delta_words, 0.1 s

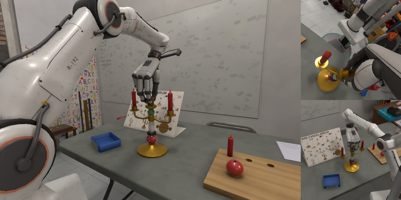R -2 112 720, 2 99 15, -57 14 -81, 22, tips 22 43 177, 34 87 178, 9 86 178, -14 58 85, -30 57 77. Base. Camera 378, 0 16 99, 100 3 0

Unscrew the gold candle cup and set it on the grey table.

R right 1 ccw 20 close 15t500512497i499494498m500494498r499501497l500501497 B500500500
